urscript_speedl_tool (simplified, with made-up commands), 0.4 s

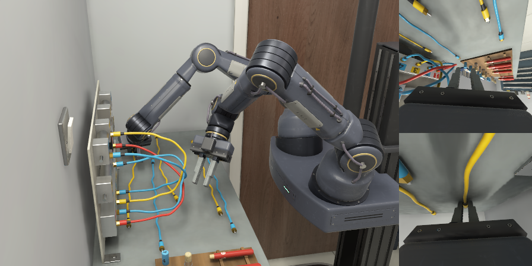R -258 711 1389, -26 71 66, -93 0 -36, 11. L 4 595 969, -33 71 -63, 89 1 -45, 23. Base. Camera 727, 0 42 91, 100 0 0

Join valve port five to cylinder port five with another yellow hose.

right: speedl(in_tool([-0.066, -0.014, 0.019, 0.10, -0.01, 0.10]), a=5)
right: rq_move(254)
left: speedl(in_tool([0.094, -0.037, -0.019, 0.18, 0.01, 0.18]), a=5)
left: rq_move(178)
set_base([0.000, 0.000, 0.000])
